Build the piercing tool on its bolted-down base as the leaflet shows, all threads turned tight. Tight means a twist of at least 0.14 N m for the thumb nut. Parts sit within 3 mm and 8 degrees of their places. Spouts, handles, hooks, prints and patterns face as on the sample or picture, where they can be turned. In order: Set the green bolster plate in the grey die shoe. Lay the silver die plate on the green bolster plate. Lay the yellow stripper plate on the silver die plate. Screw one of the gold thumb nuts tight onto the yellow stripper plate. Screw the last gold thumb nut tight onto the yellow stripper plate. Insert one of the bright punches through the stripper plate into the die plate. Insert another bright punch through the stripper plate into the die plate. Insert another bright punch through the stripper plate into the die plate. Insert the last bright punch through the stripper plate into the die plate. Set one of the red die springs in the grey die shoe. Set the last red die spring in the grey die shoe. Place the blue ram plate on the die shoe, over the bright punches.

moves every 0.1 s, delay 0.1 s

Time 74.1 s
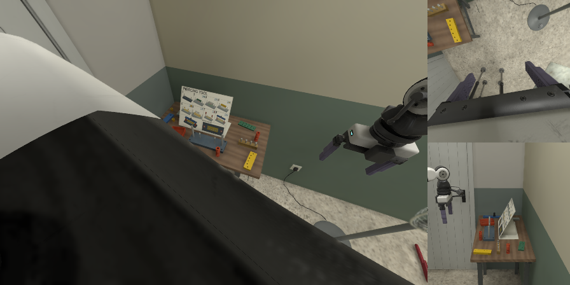C551 R595592305501600504592501461110e587540212 E538551

hold
E490499
E465498
E430496
E398495
E381494
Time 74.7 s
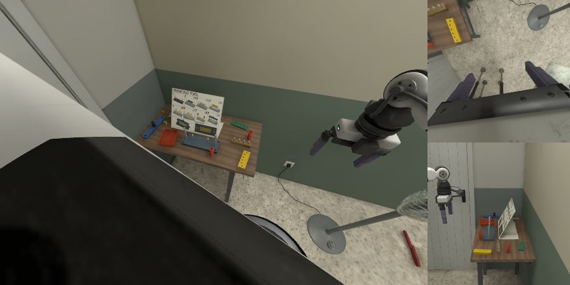C550 R587592314501600505596501470110e588540221 E532550

E384494
E407495
hold
hold
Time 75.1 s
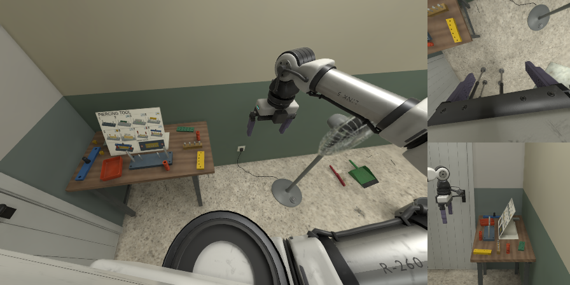C549 R541593344499600504599501516110e583541261 E506549

hold
hold
hold
hold
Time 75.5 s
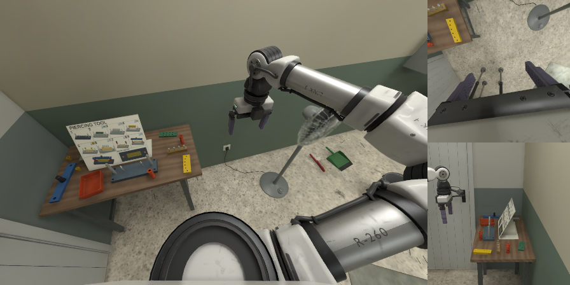C549 R529593348498600504597501526110e580541269 E500549

hold
B500501501
B502504505
B505510511
B509516519
B511523526
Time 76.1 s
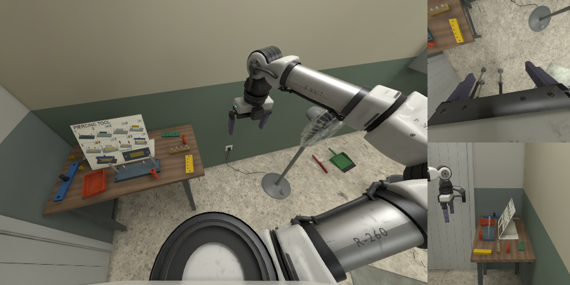C548 R529593348498600504597501526110e579541269 E500549

B514529533
B516534539
B518538544
B519542547
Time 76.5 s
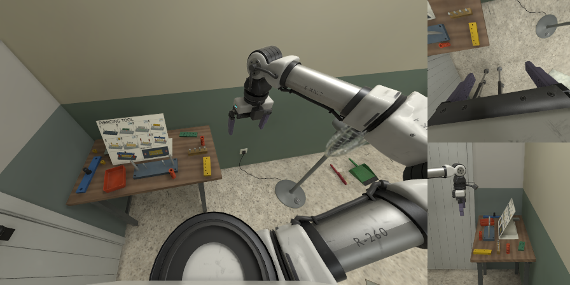C549 R529593348498600504597501526110e580541269 E500549

B521545550
B521546551
B521546552
B521545551
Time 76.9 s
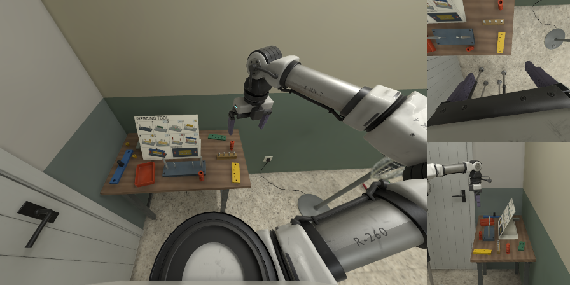C549 R529593347498600504597501526110e583541267 E500549

B520543550
B519541547
B517537543
B515533537
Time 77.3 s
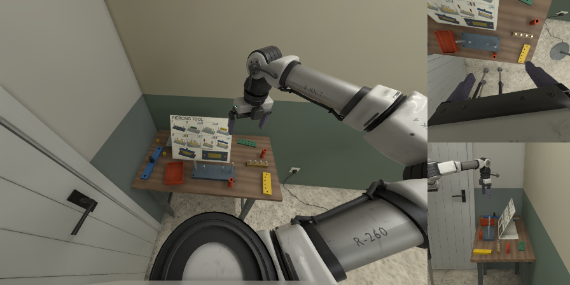C549 R529593348498600504597501526110e580541269 E500549

B513527531
B511522525
B508515518
B504509510
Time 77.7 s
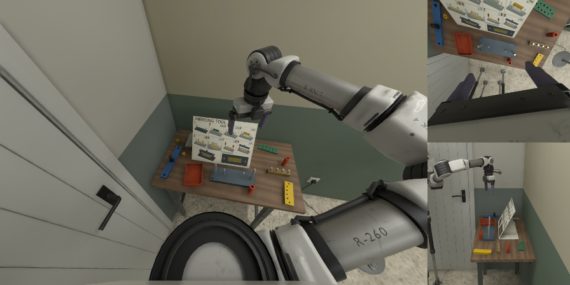C549 R529593348498600504597501526110e581541268 E500549

hold
hold
hold
hold
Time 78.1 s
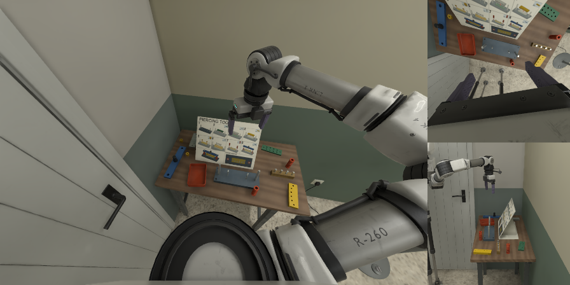C548 R529593348498600504597501526110e579541270 E500549

hold
hold
hold
R508506506500497500460e504512504
R517512513500493500460e506521508
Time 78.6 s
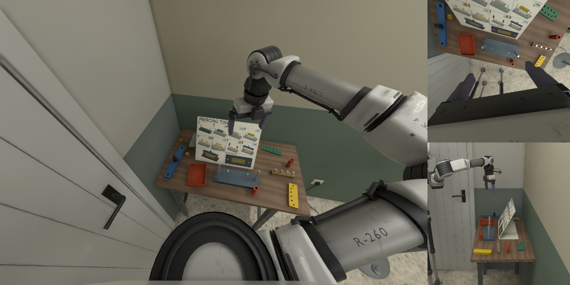C549 R530593348498600504597501526110e580542270 E500549

R531523523499487500460
R542531531499482500500
R549536537499479499460
R552537538500478499465
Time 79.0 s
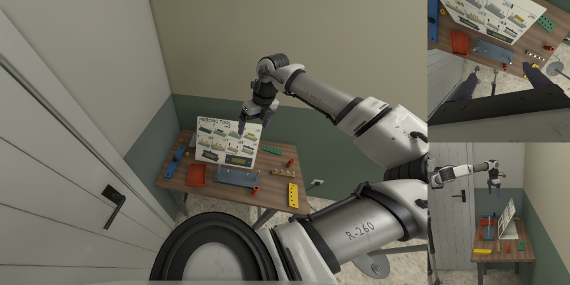C548 R540601356497600503591501541093e582551274 E500549

R552538539500477499500
R552538539500478499500
R552538539500478499500
R552537538500478498500
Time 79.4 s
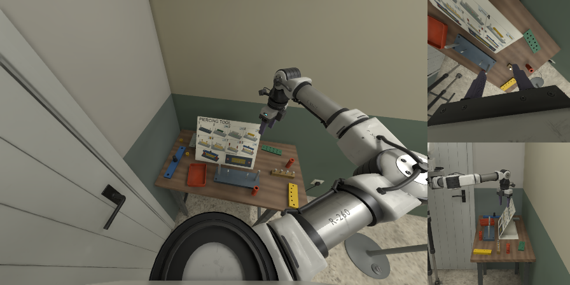C549 R564618373498600500572501569058e581565285 E500549

R548537536501479498500
R543537533501482499500
R536540528501485499500
R531544523501487499500
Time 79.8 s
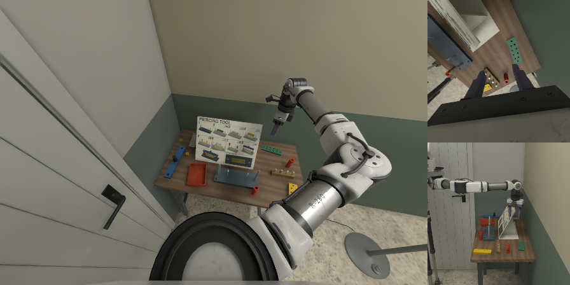C549 R580631385498600500553501585058e577572295 E500549

R523549518501490498500
R517554513501493499500
R510556508501496499500
R505554504
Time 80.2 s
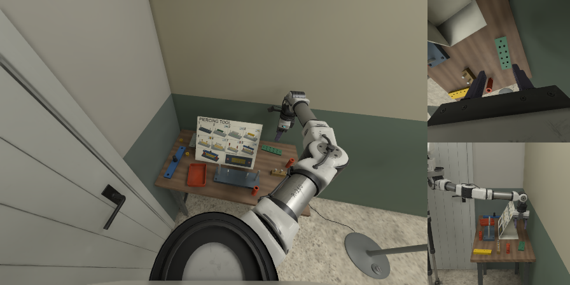C549 R590650392499600500540501591058e569582305 E500549

R501542502500499499500
R500527501
R501513501
hold
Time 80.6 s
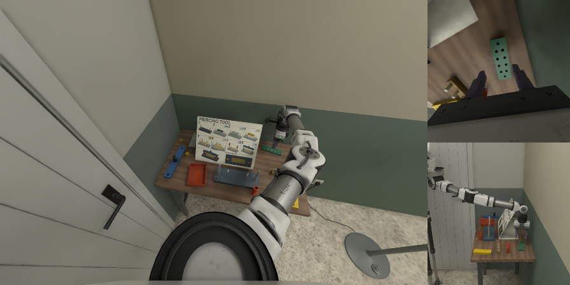C549 R592667393500600499539501592058e565591309 E500549

hold
hold
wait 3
R500502500
R500509500e501509499
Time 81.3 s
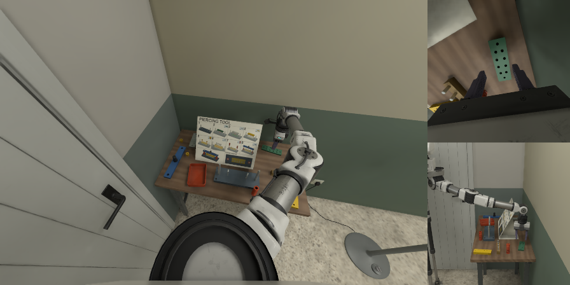C549 R592668393500600500539500592058e564592309 E500549

R500517500e501518498
R500522500e501522498
R500517500e501518499
R500510500
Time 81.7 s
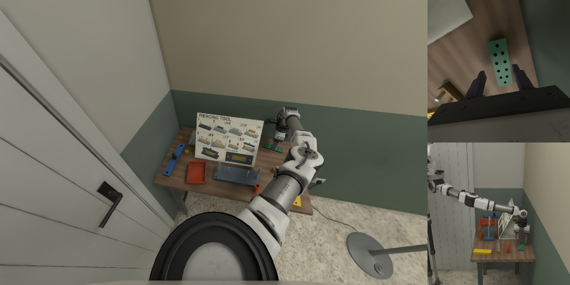C549 R592668393500600500539500592058e564591309 E500549

hold
hold
hold
hold
R501504502501501500500
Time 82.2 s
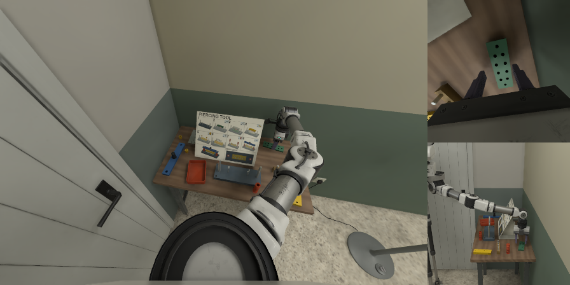C549 R592668393500600500539500592058e564592309 E500549

R503508504
R503512504
R502513503500501500500
R501511501
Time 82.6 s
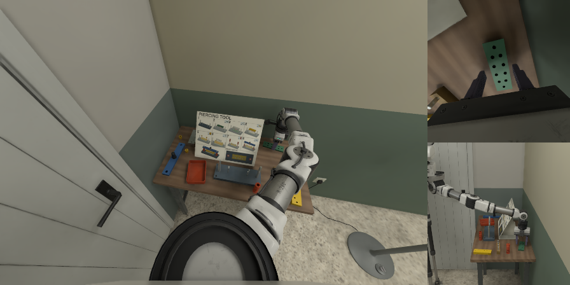C549 R593672394500600500539500592058e561594312 E500549

R501508500
hold
hold
R500500500
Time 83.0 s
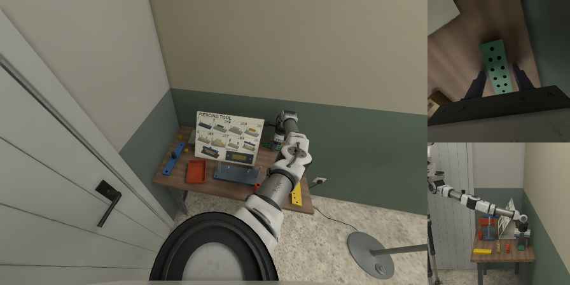C549 R593675394500600500540500592058e560595312 E500549

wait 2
R500500500500500500460
R500500500500500500460
R500500500500500500460
R500500500500500500460
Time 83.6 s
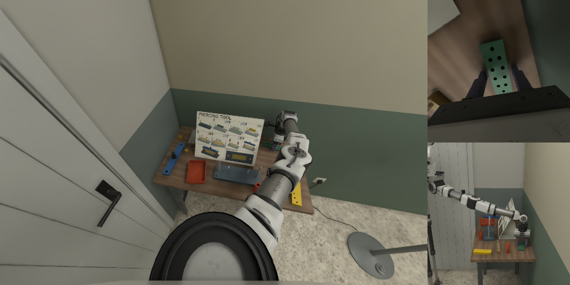C549 R593675394500600500540500592047e560595312 E500549

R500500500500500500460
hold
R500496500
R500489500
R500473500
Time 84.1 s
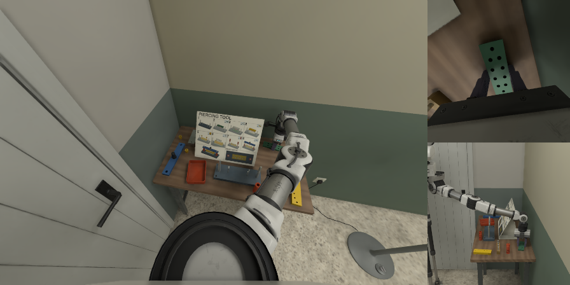C549 R593673394500600500540500592041e561595312 E500549

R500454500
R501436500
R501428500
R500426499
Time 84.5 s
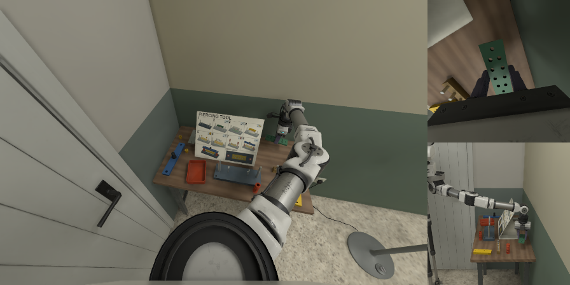C549 R593655394500600500540499592041e565587309 E500549

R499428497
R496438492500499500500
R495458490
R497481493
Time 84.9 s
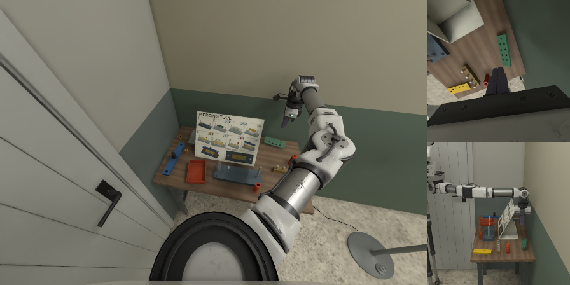C549 R592628392501600501539499592000e569572305 E500549

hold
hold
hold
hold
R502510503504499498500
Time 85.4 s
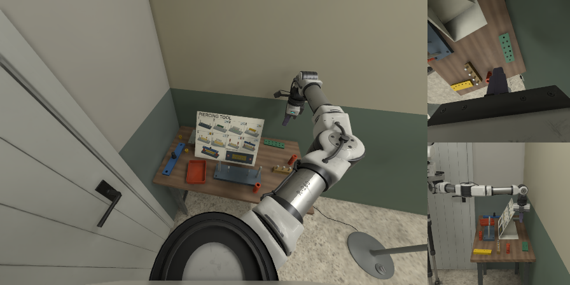C548 R591626391500600501539499592000e571570303 E500549

R504522507508499496500
R508539512514498494500
R509550517519497493500
R509557520522496492500
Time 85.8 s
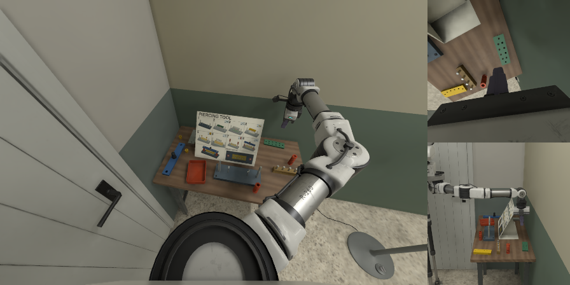C548 R594636395506599514537484592000e576577296 E500549

R508556521523496492500
R507553521523496492500
R505548520521497493500
R503537515516498495500
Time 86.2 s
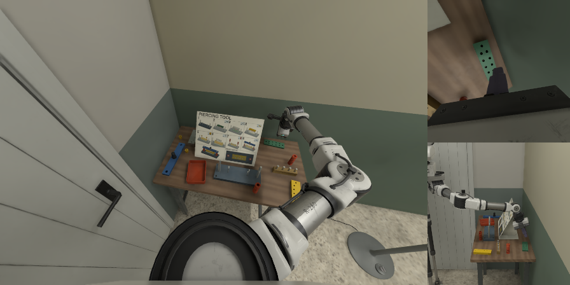C548 R597658403515589543529454584000e579591289 E500549

R503524510511498497500
R502511505
R501504502
hold
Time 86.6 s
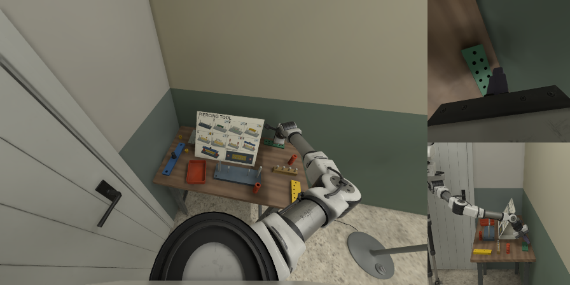C548 R598667407517582555525443578000e578596288 E500549

hold
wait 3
R501505502
R502510503500500499500
R502513504
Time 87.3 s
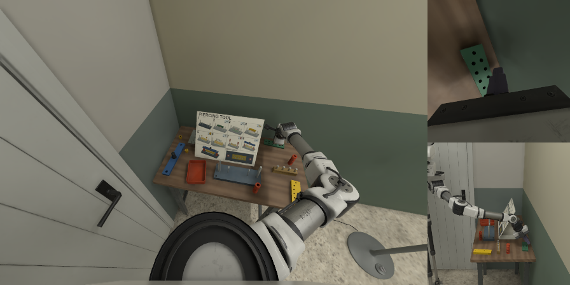C548 R598668407517582555525443578000e578597288 E500549

R502512504
R501509503
R500506502
R500502498499500500500
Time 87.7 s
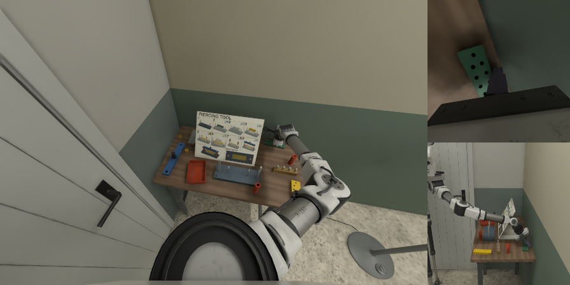C549 R599672409518582555524442578000e576599290 E500549

R499501493498500501500
R498500486496500501500
R497500481494500502500
R496502477492500503500
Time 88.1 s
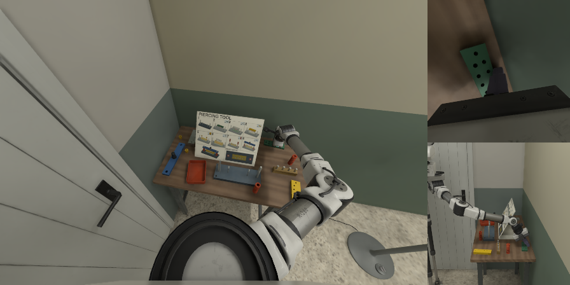C548 R598672404517584551525446581000e578598288 E500549

R496501477491500503500
R496496483489500503500
R498490490488500503500
R499485497489500503500
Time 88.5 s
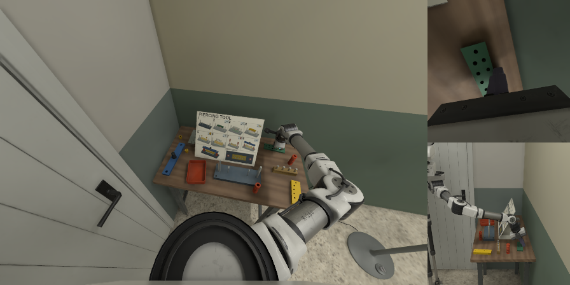C548 R597671398514590541527457586000e579596286 E500549

R499485499491500503500
R500491499
R500497500498500501500
R500500500
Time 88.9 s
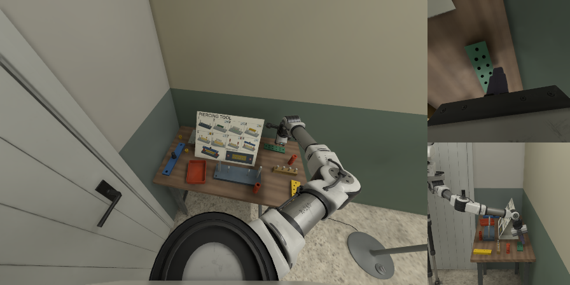C549 R596667397511594532528467590000e577591291 E500549

hold
hold
R500500498497500501540
R499500496494500502540
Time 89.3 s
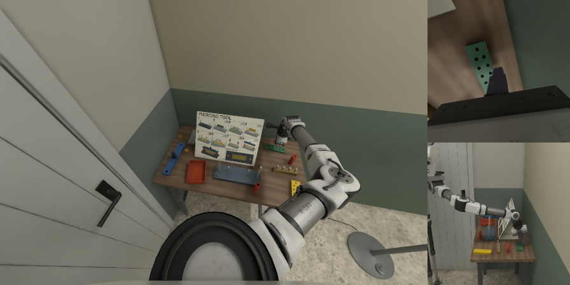C549 R596667397511594531529467590000e577591292 E500549

R497500493488500503540
R495501490484499505540
R495500489483499505537
R496500490485499505500
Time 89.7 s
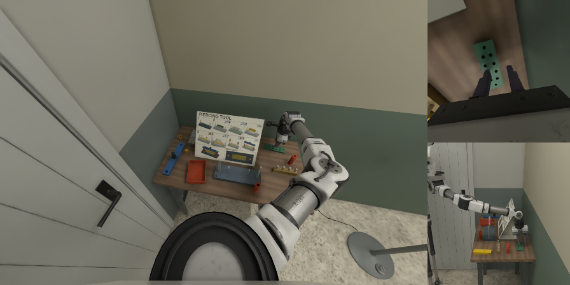C549 R595667393504599512529488595050e572590300 E500549

R497499493489500503500
R498500495493500502500
R499500497496500501500
hold
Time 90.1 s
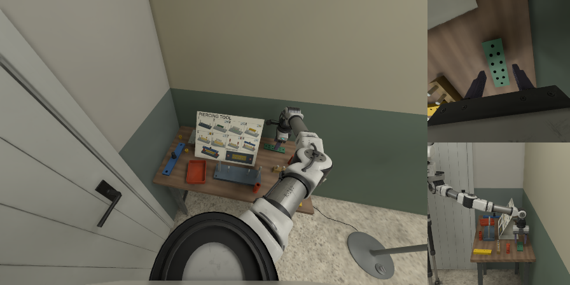C549 R594667391501600501529499596058e568590306 E500549

hold
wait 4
R500506501501500500500
R500513501501501500500
R500517500
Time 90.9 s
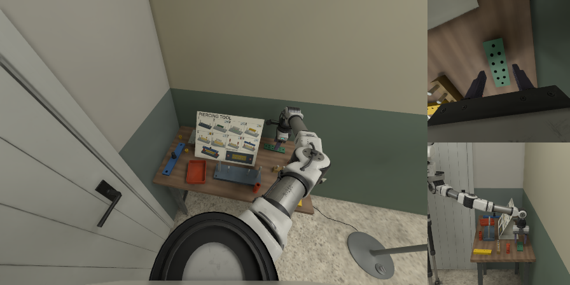C548 R594667391500600500529500596058e567591307 E500549

R500516500
R500512500
R500508500
hold
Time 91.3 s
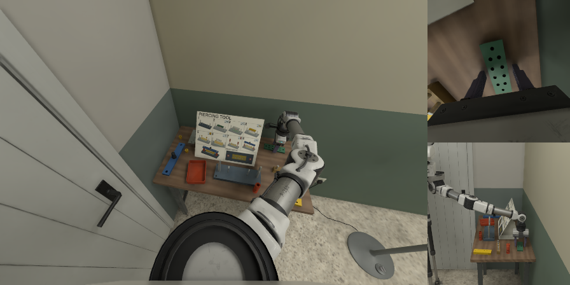C549 R594674391500600501530499595058e565594308 E500549

R500501500
hold
hold
R500500500501500500460
R500500500501500500460
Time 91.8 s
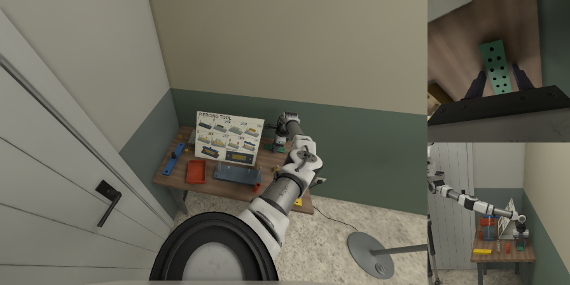C549 R594674391500600501530499595058e565594308 E500549

R500500500500500500460
R500500500
R500500500500500500460
R500500500500500500490
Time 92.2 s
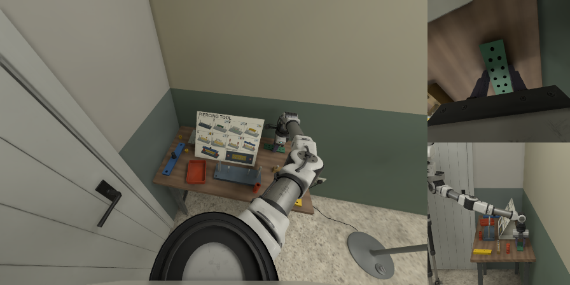C549 R594674391500600501530499595041e565594307 E500549

R500496500500500500490
R500489500500500500490
R501474500
R501455500
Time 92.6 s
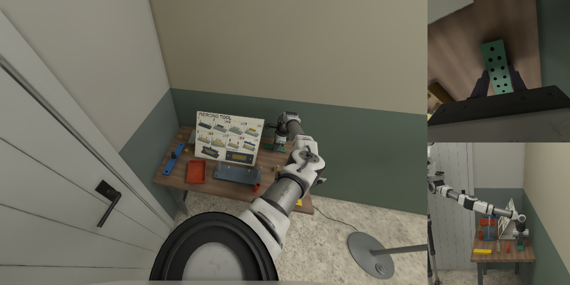C549 R594671391500600501530499595041e567592306 E500549

R499441498
R497439495
R495445489
R492455482500499500500
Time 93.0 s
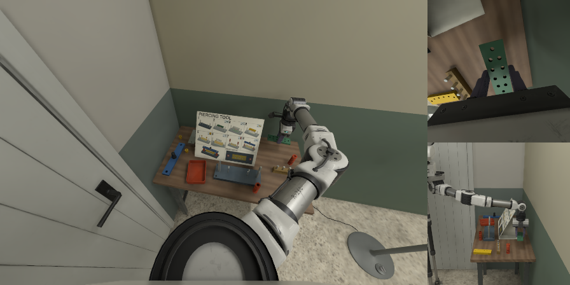C549 R593648389501600502530498595041e573580300 E500549

R488465473
R483475465500499500500
R478483457499498500500e522491456
R472491450499497501500e521494452
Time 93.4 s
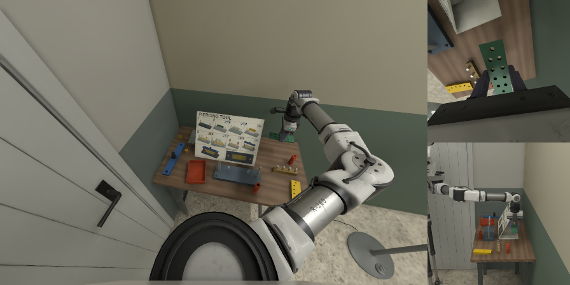C549 R588638379501600502529498596041e579574290 E500549

R465497450
R459498456500498501500
R452500466500497501500
R445499477
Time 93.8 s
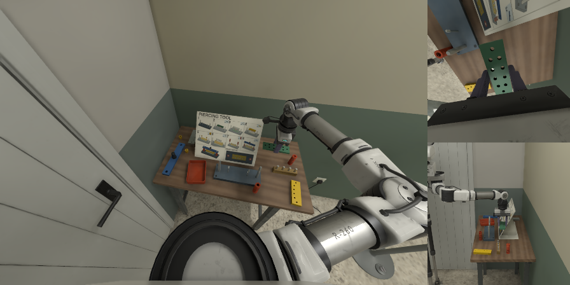C548 R573637360501600501525498597041e586571272 E500549

R437498486499497500500
R432498492499497500500
R433501496500497500500
R440505498500498501500
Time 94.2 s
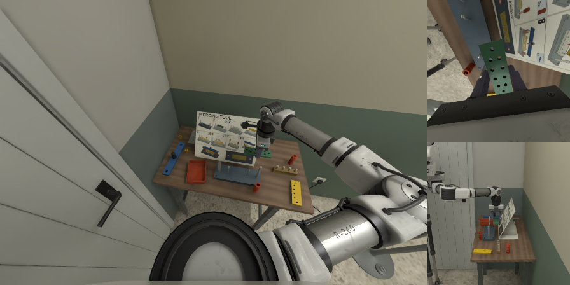C549 R545637355501600501521499598041e586569274 E500549

R452513499500498501500
R465524499
R478528499e496519513
R489524499
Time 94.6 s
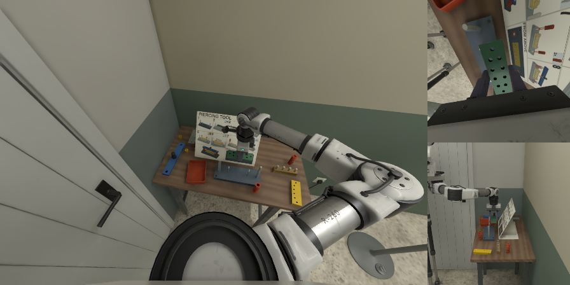C549 R531645355501600501520499598041e583572281 E500549

R497515500
hold
hold
hold
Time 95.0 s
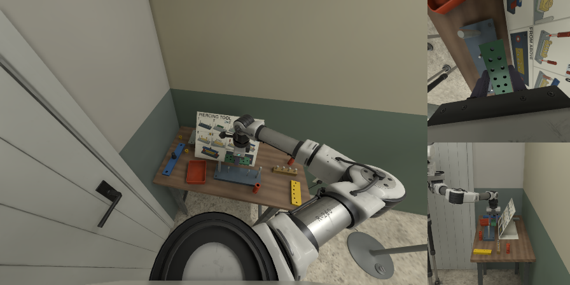C549 R529651355500600501520499598041e583577283 E500549

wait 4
R501499490
R503499481
R505500476
R505501479
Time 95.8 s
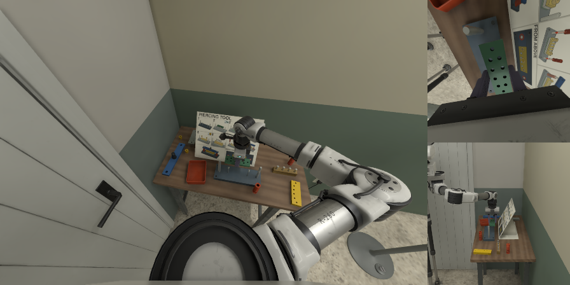C549 R530651351500600501519499598041e584577280 E500549

R503506486
R501509494
R500506499
R500501500
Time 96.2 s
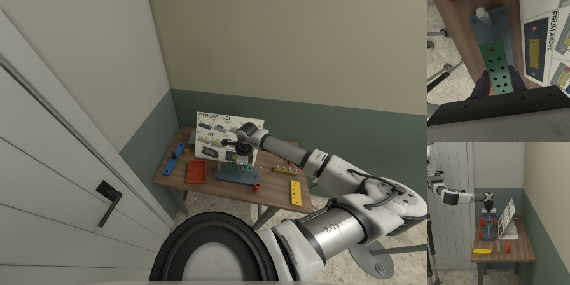C549 R531654345500600501519499598041e586578275 E500549

hold
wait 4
R501499500
hold
R501501501
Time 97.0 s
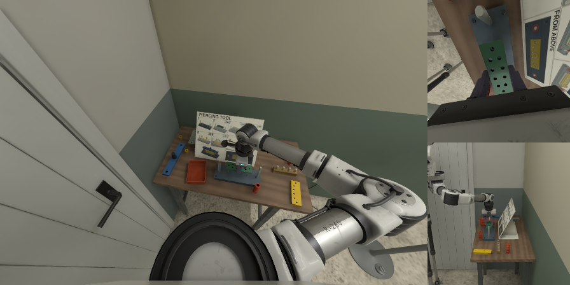C549 R531655345501600501519499598041e586578275 E500549

R500502501
R500503500
R500503499
R500504500500500500500
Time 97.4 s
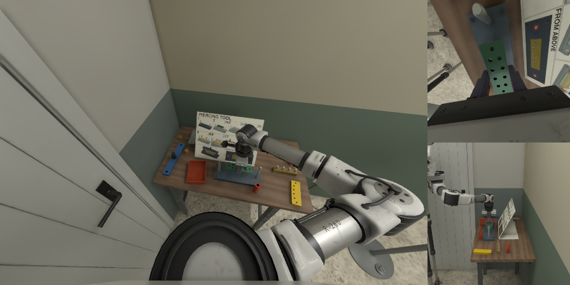C549 R531656345501600501520499598041e586578275 E500549

R500504500
R500503500
R500503500
R500502500
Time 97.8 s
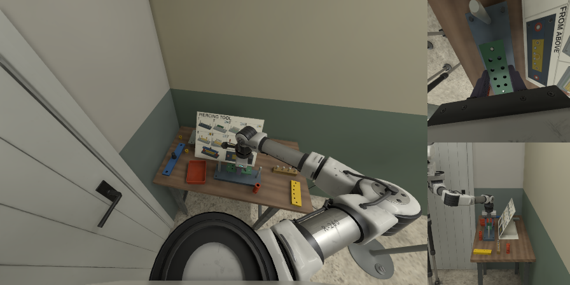C549 R531658345501600501520499598041e585580275 E500549

R501501500500499500500
R501500501
R500500501500501500500
hold
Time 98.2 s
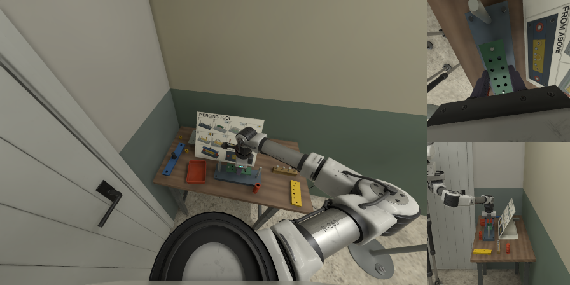C548 R532659345500600500520500598041e585580276 E500549

R499500500500499499500
hold
R500500499500501499500
hold
